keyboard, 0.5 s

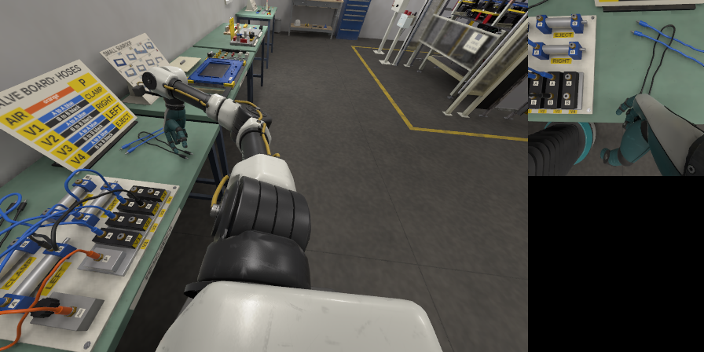R -290 445 508, 36 69 -62, -67 66 35, 47, tips 15 4 123, 15 89 125, 6 44 74, -10 40 66, -22 39 60. Base. Head -85 49. Camera 577, 3 76 65, 100 -4 0

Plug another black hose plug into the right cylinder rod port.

> a17 f1 w33 i24 e22 l7
